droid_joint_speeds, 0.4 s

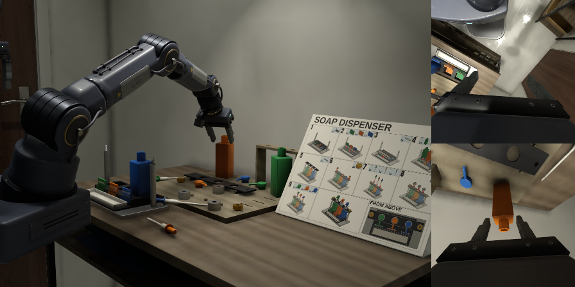R joints 5 62 -2 43 -22 38 5, 785 -296 933, 57 -5 -82, 8 100 0, 58. L joints -25 -8 -8 110 -20 84 20, 311 230 1123, 0 0 -100, 0 100 0, 110. Torso joints 519. Base. Camera -790 -903 1192, 92 37 -16, 37 -93 0

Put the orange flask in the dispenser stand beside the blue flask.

[0.06, 0.31, 0.05, -0.41, 0.03, 0.07, -0.09, 0.47, 0.00, 0.00, 0.00, 0.00, 0.00, 0.00, 0.00, 0.00, 0.000, 0.000, 0.000, 0.000]
